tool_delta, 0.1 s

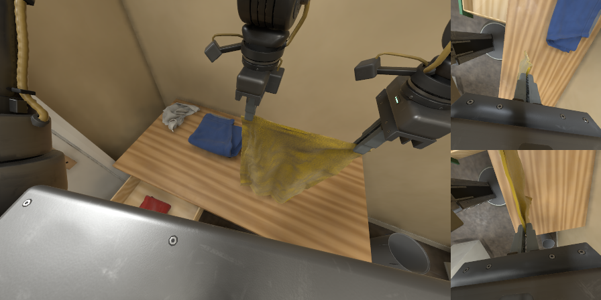R 284 254 182, 0 100 0, 39 1 92, 5. L 60 254 277, -1 100 0, 39 0 92, 3. Base. Head 12 56. Camera 1533, 0 83 56, 100 0 0

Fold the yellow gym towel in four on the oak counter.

R503499526499499500495 L501500525499499501498 B500500500 E500499
